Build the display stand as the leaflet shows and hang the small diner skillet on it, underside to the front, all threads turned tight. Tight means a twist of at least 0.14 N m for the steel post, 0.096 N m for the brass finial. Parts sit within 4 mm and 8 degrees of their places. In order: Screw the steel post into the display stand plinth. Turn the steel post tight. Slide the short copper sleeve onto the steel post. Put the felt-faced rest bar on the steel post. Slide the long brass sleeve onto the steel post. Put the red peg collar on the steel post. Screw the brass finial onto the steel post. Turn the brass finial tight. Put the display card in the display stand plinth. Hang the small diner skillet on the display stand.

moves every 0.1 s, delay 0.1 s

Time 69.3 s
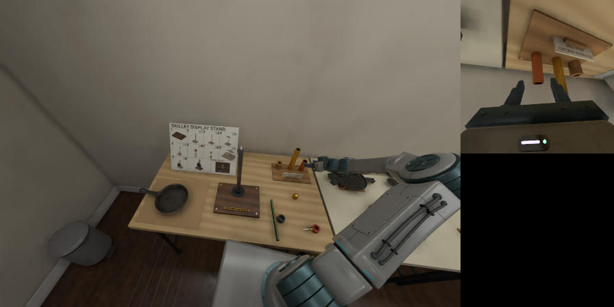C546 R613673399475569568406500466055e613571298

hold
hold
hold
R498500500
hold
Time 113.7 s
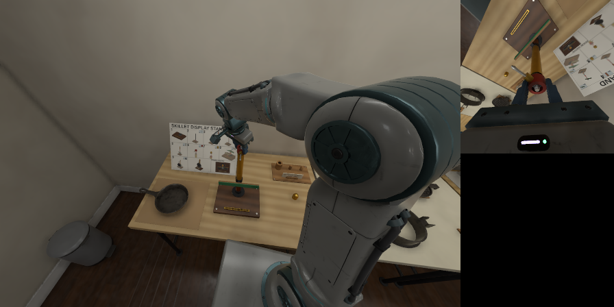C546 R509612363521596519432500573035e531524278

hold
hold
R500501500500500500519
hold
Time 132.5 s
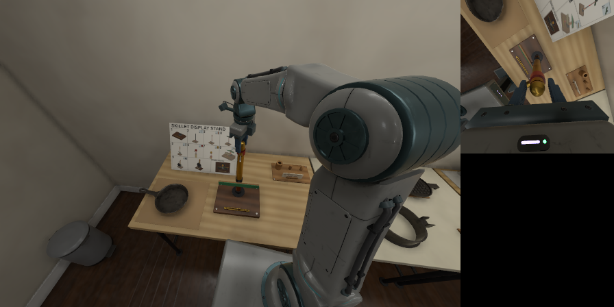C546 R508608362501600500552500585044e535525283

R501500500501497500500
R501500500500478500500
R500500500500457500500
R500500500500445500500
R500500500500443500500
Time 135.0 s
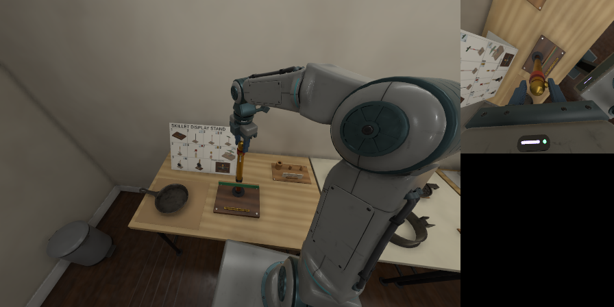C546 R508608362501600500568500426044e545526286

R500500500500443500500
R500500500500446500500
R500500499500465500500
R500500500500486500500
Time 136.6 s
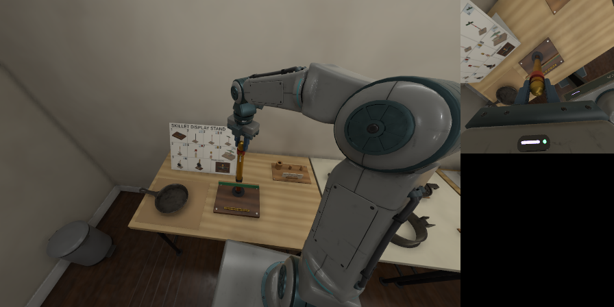C546 R508608362501600500562499421029e544526286

R500500500500558500500
R500500500501558500500
R500500500501557500500
R500500500500557501500
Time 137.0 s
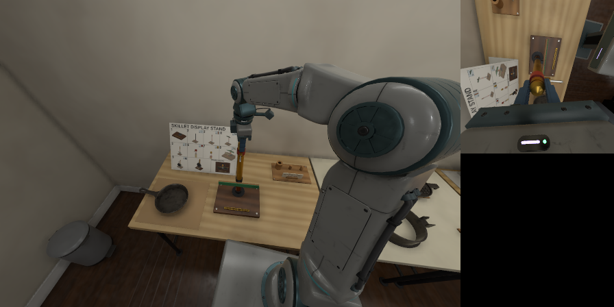C546 R508608362501600500486500401029e542526285

R500500500500557501500
R500500500501558500500
R500500500500558500500
R500500500500557500500
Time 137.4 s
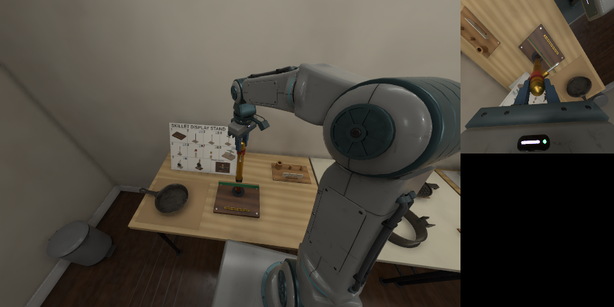C546 R508608362501600500425501434029e540526284

R500500500500557500500
R500500500500558500500
R500500500501558500500
R500501500501557500500
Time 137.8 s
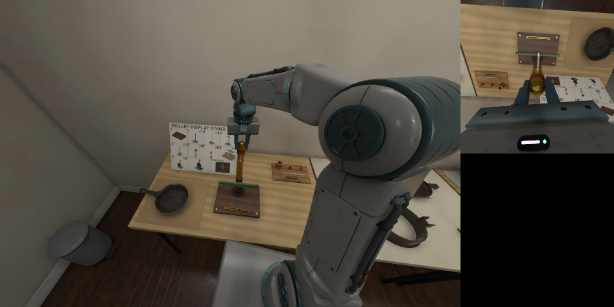C546 R508608362501600500400501509029e538525284

R500501500500557500500
R500501501500557501500
R500501500500558501500
R500501500501558500500
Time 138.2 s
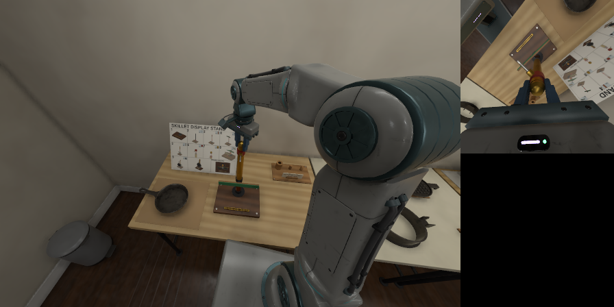C546 R508608362501600500445500584029e536525283

R500501500501558500500
R500501500501557500500
R500501500500557501500
R500501500501554501500
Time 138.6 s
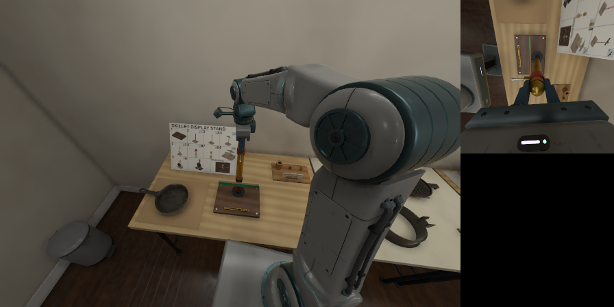C546 R508608362501600500522500597029e535525283

R500501500501535500500
R500500500500514500500
hold
hold
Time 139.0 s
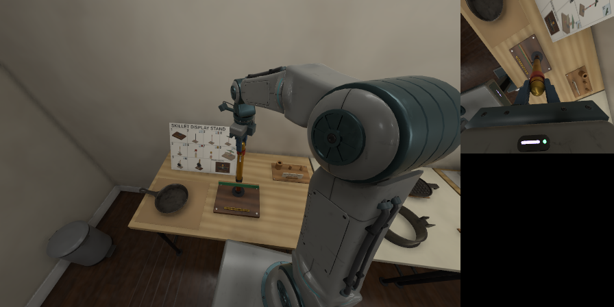C546 R508608362501600500551500586029e534525283

R500500500500500500515
hold
hold
hold
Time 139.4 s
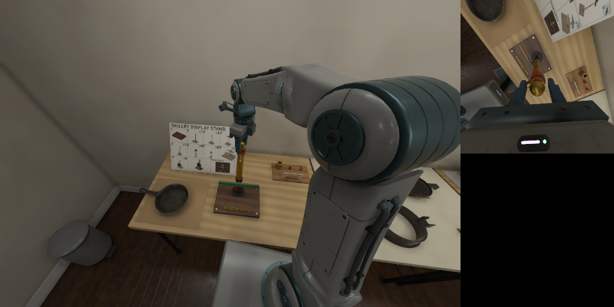C546 R508608362501600500551500586044e534525283

R501500500500496500500
R501500500500478500500
R500500500500457500500
R500500500500445500500
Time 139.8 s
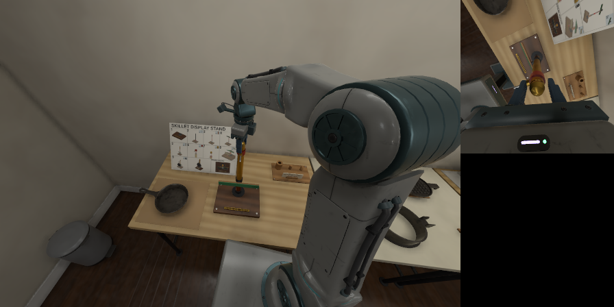C546 R508608362501600500524500597044e535525283

R500500500500443500500
R500500500500443500500
R500500500500443500500
R500500500500443499500e507500503
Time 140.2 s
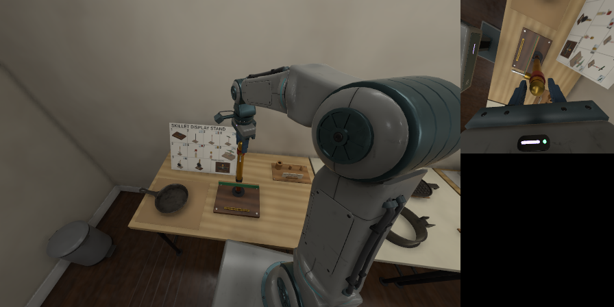C546 R508608362500600500447500585044e536525283

R501500500500443499500
R501500500500443500500
R500500500499443500500
R499500500500443500500
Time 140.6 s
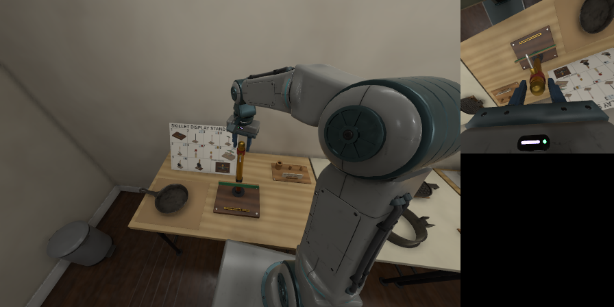C546 R508608362501600500402501521044e539525284

R500500500500442500500
R501500499500442500500
R500499500500443499500
R500500500500443499500
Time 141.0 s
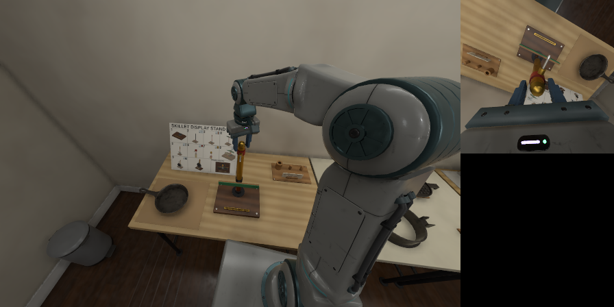C546 R508608362501600501417501444044e540526284

R500500500500443500500
R500500499500443500500
R500500500500443500500
R500500500500443499500
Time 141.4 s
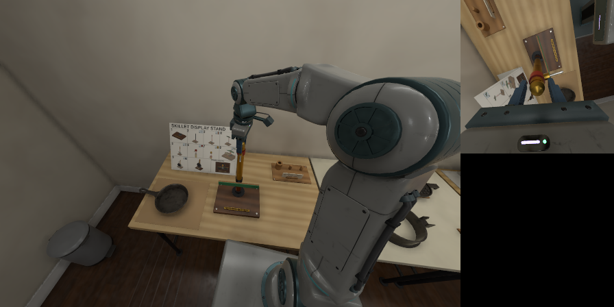C546 R508608362500600500482501402044e542526285

R500500500500443499500
R500499500500442500500
R501500500500442500500
R501500500500443500500
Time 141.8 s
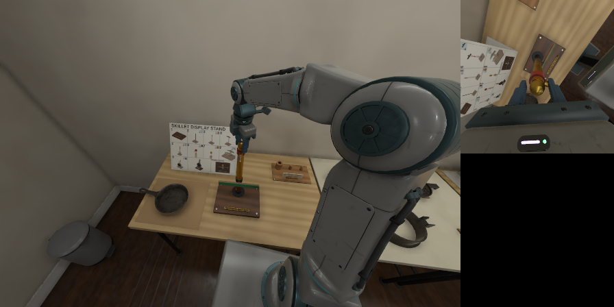C546 R508608362501600500551500414044e544526286

R500500500500443500500
R499499500500443500500
R500500500500446500500
R500500500500465500500
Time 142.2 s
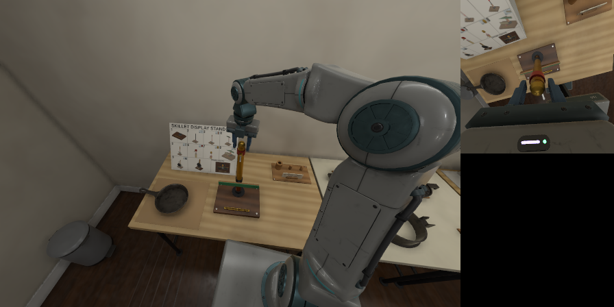C546 R508608362501600500599499485044e547527287

hold
hold
R500500500500500500460
R500500500500500500460
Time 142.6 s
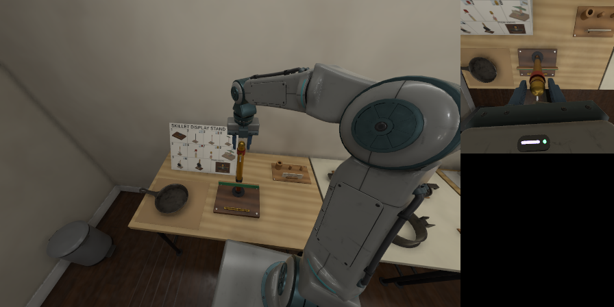C546 R508608362501600500600499497033e548527288

R500500500500500500467
R500500500
R500500500500504500500
R500500500500522500500
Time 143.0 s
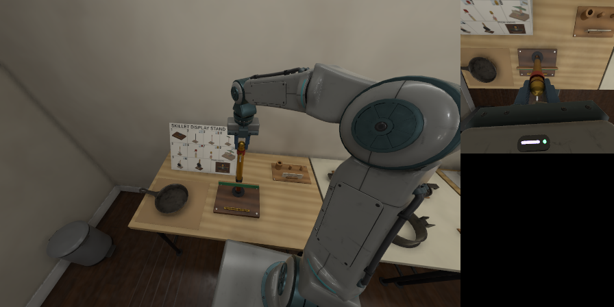C546 R508608362501600500600499496029e548527288

R500500500500543500500
R500500500500555500500
R500500500500557500500
R500500500500557500500
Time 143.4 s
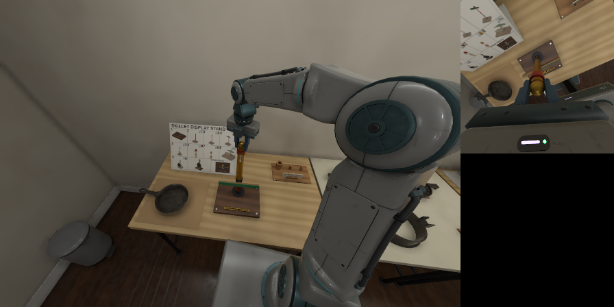C546 R508608362501600500581499442029e546527287

R500500500500558500500
R500500500500558500500
R500500500500557500500
R500500500500557500500
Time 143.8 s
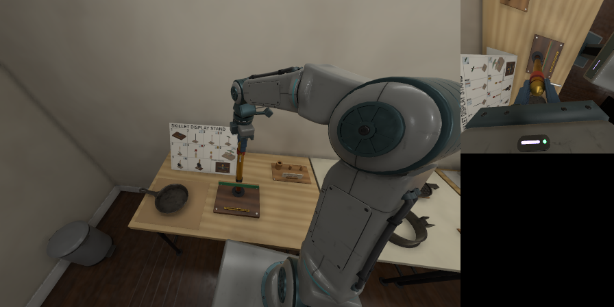C546 R508608362501600500514500401029e543526286

R500500500500557500500
R500500500500558500500
R500500500501558500500
R500501500501558500500
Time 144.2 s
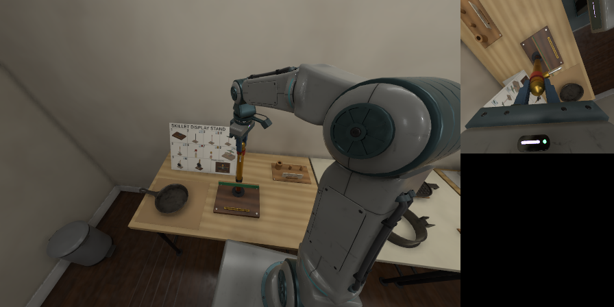C546 R508608362501600500431501428029e540526284

R500501500501557500500
R500501501501557500500
R500501501501557500500
R500501500501558500500
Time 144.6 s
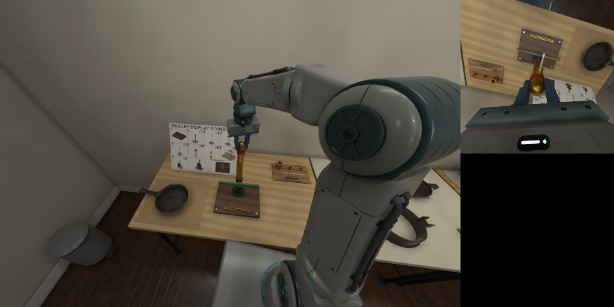C546 R508608362501600500401501490029e539525284

R500501500501558500500
R500501500501557500500
R500501500500557500500
R500501500500557500500
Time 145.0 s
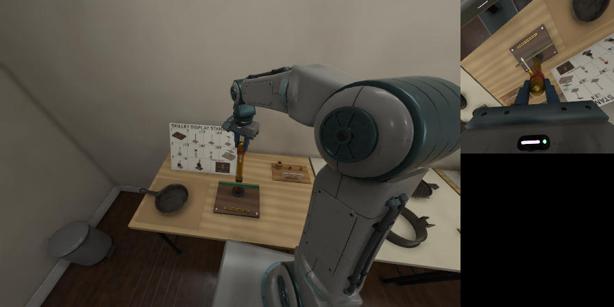C546 R508608362501600500431501572029e536525283

R500501500501558500500
R500501500501558500500
R500501501501559501500
R501501500500559501500
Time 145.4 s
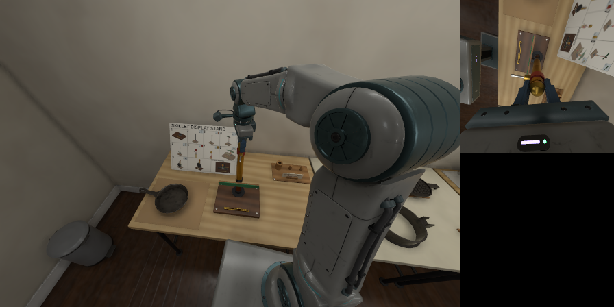C546 R508608362501600500503500600029e535525283

R501500500500555501500
R500500500501536500500
R500500500501515500500
hold
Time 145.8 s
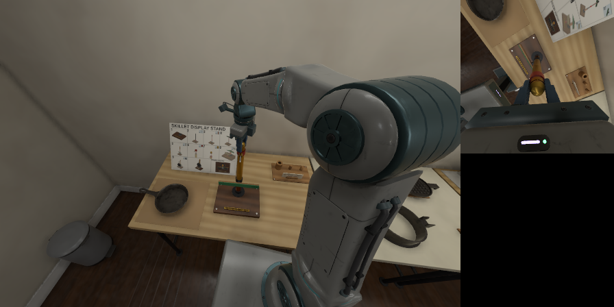C546 R508608362501600500552500585029e534525283

R500500500500501500500
hold
hold
R500500500500500500515
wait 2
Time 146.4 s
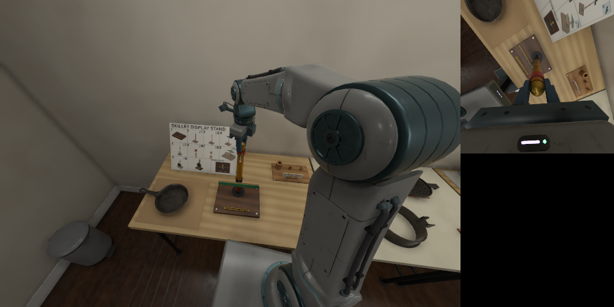C546 R508608362501600500552500585044e534525283

hold
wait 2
R500500500500478500500
R500500500500455500500e506500502
R501500500500442500500
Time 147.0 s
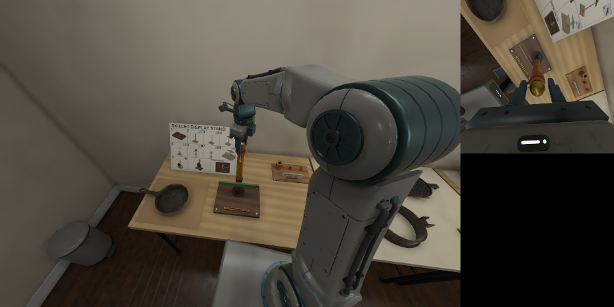C546 R508608362501600500535500594044e535525283

R501500500500441500500
R500500500500441499500
R500500500500445499500
R500500500500464500500
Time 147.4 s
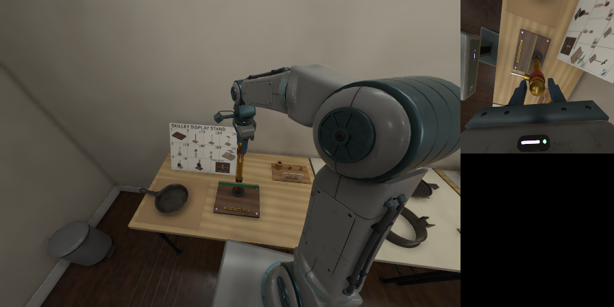C546 R508609362501600501456500590044e537525283

R500500500500485500500
hold
R500500500500500500460
R501500500500500500460
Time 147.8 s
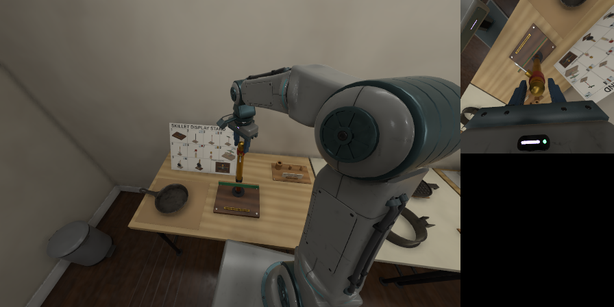C546 R508609362501600501437500577044e537525283

R501499500500500500460
R500499500500500500490
R500499500500504500490
R500499500500523500490
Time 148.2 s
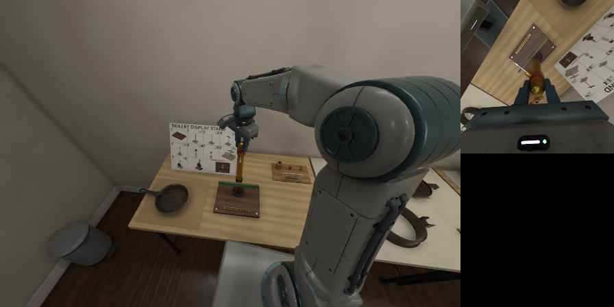C546 R508609362501600501437500578029e537525283

R500499500500543500500
R500500500500555501500
R500500500500558501500
R500500500500559500500
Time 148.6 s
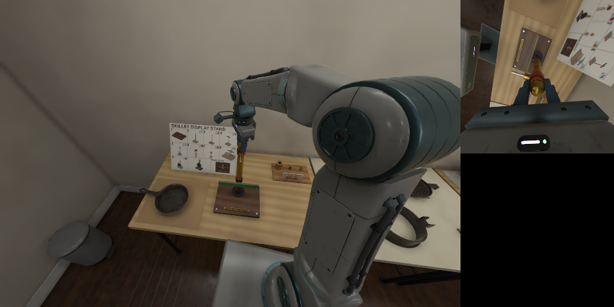C546 R508609362501600500490500599030e536525283

R500500500500558500500
R501500500501558500500
R501500500501554500500
R500500500501536500500
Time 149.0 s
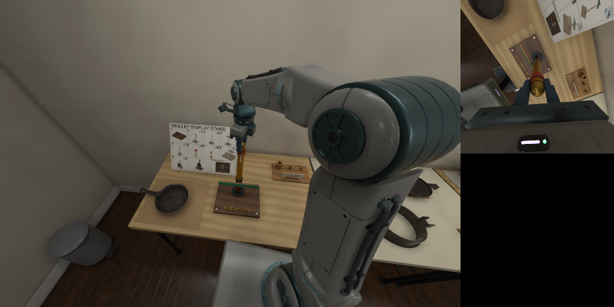C546 R508609362501600500557500582029e535525283

R500500500501516500500
hold
hold
R500500500500500499515
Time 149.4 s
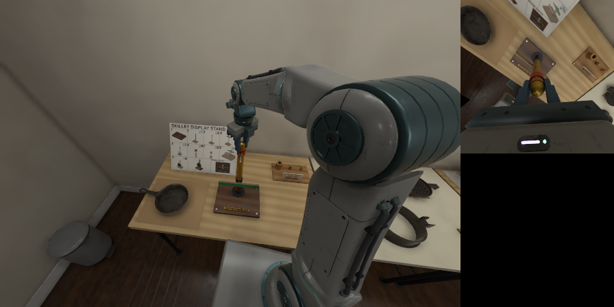C546 R508609362500600500580500561029e534525282

hold
hold
hold
hold
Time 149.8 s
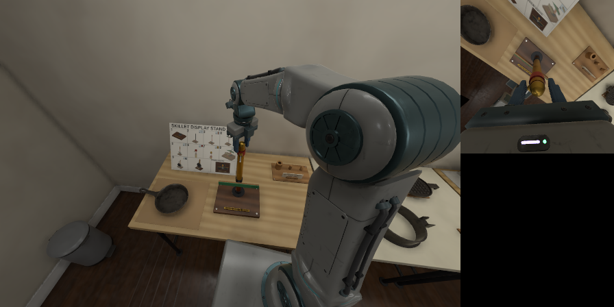C546 R508609362501600500580499561045e534525283

hold
R500488500
R502477501500500500486
R512470503499497499500
R525472507498494498500
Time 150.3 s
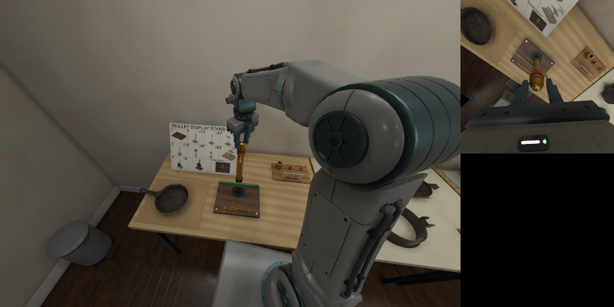C546 R510601363502600500579499562031e535525281

R541482514497489496500
R551495517497486494500
R554507518496485494500
R553512517496485494500
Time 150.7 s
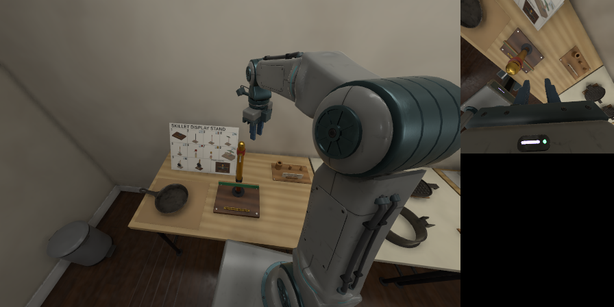C546 R528598369508600496567497574031e537526286

R551521516497486494500
R547530515498487494500
R542538514498488495500
R538541513498489496500
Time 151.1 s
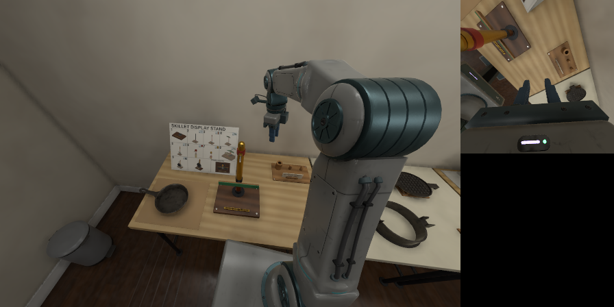C546 R547609375516598495551496586031e540529294

R535543512498490496500e511512523
R533545511498491496500
R531547510498491496500
R530548510498492496500
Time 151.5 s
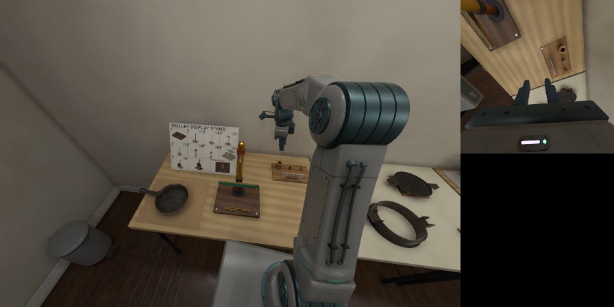C546 R561627380522597494539497592031e544535304

R528548510499492497500
R528549510499492497500
R527549509499493497500
R526550508499493497500
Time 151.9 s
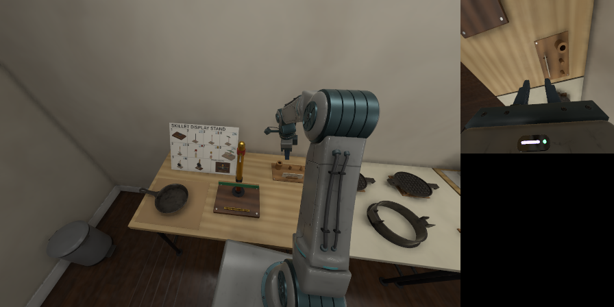C546 R572647384527596494529498596031e548543315

R525550508499493497500
R525550508499493497500e512528527
R525550509499493497500
R524548509499493497500
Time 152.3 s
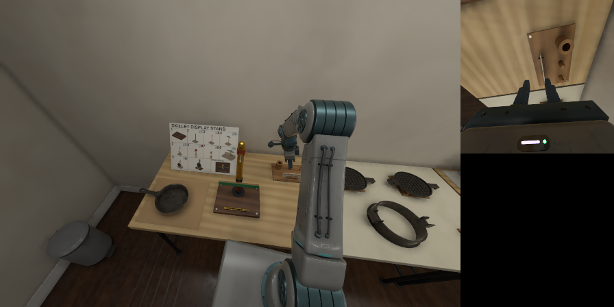C546 R582667388532595495519499598031e552554326

R519539507499494498500
R513528505499496498500
R507514502500498499500
hold
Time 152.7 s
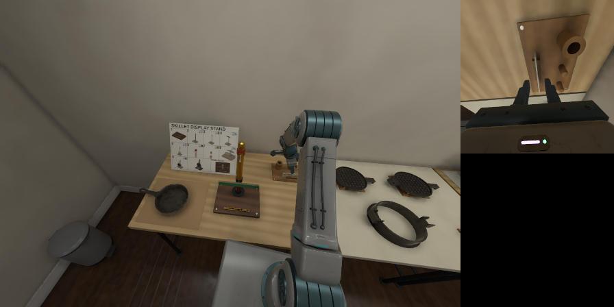C546 R588680390534594495513500599031e554563332

hold
hold
R500500500
R502507500500500500492
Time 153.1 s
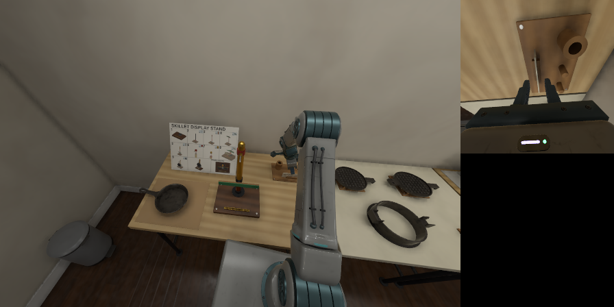C546 R588680390534594496513500599031e554563332

R507518499
R510527499
R511529498
R508522499
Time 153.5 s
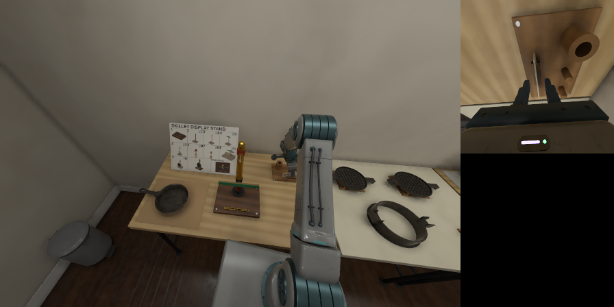C546 R591689390534594495513500599022e556569336

R504511499
hold
hold
R500499500500500500478
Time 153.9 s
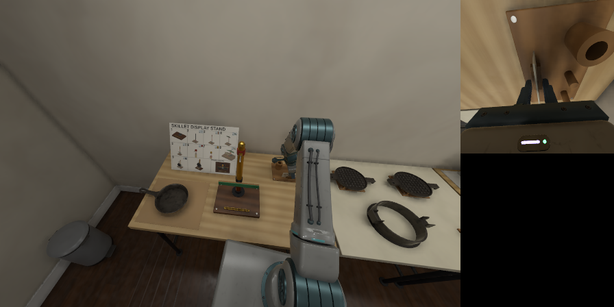C546 R593692389534594496513500599023e556571337

hold
hold
hold
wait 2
R500489500
